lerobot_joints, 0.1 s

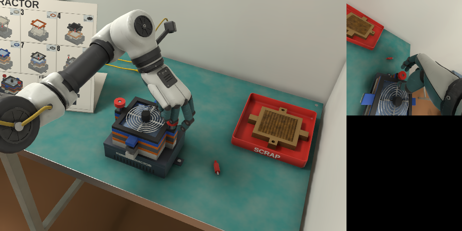R joints 28 24 69 -17 -101 90, 452 -523 145, 0 0 -100, -26 -97 0, 40, tips 14 19 124, 24 75 126, 6 74 125, -10 40 66, -21 39 59. Torso joints 451. Base. Camera -126 -735 733, 68 25 -69, 39 -92 6
{"j1.pos": 27.5, "j2.pos": 23.6, "j3.pos": 69.4, "j4.pos": -16.6, "j5.pos": -100.9, "j6.pos": 90.4, "grip.pos": 42, "thumb_x.pos": 14.4, "thumb_y.pos": 19.4, "thumb_z.pos": 123.9, "index_x.pos": 24.0, "index_y.pos": 74.6, "index_z.pos": 125.5, "middle_x.pos": 6.3, "middle_y.pos": 74.2, "middle_z.pos": 125.3, "ring_x.pos": -9.5, "ring_y.pos": 39.9, "ring_z.pos": 65.6, "little_x.pos": -21.0, "little_y.pos": 39.0, "little_z.pos": 58.7, "t1.pos": 450.7, "forward.pos": 0.0, "left.pos": 0.0, "turn_left.pos": 0.0}

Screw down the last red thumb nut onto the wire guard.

{"j1.pos": 27.7, "j2.pos": 23.7, "j3.pos": 69.8, "j4.pos": -16.5, "j5.pos": -101.4, "j6.pos": 90.1, "grip.pos": 42, "thumb_x.pos": 14.6, "thumb_y.pos": 19.5, "thumb_z.pos": 123.9, "index_x.pos": 24.0, "index_y.pos": 74.4, "index_z.pos": 125.5, "middle_x.pos": 6.2, "middle_y.pos": 74.9, "middle_z.pos": 125.3, "ring_x.pos": -9.5, "ring_y.pos": 40.0, "ring_z.pos": 66.2, "little_x.pos": -20.6, "little_y.pos": 39.1, "little_z.pos": 59.0, "t1.pos": 450.7, "forward.pos": 0.0, "left.pos": 0.0, "turn_left.pos": 0.0}
